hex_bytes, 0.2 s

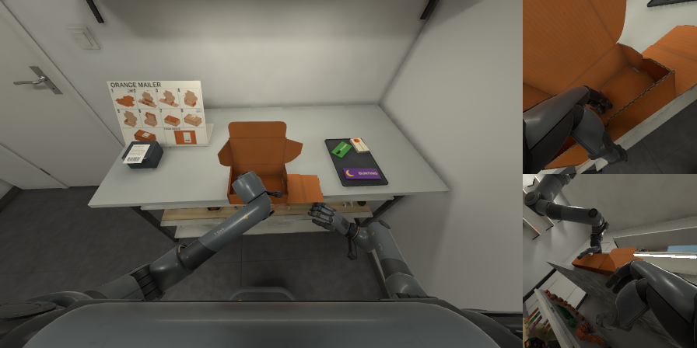R 225 699 315, -79 42 45, -37 -91 20, 49, tips 17 14 124, 27 80 125, 6 79 125, -16 80 121. L -22 601 355, -1 100 -10, 1 -10 -100, 77, tips 16 0 124, 28 -94 124, 6 -94 124, -17 -93 121. Base. Head 0 52. Camera 1444, 0 79 62, 100 0 0

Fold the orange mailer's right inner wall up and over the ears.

7F68107FE8008008007C57FF7F280080080080080080F8007FE80C800800800800800800800200800800800800800800800800800800800800800800800800800
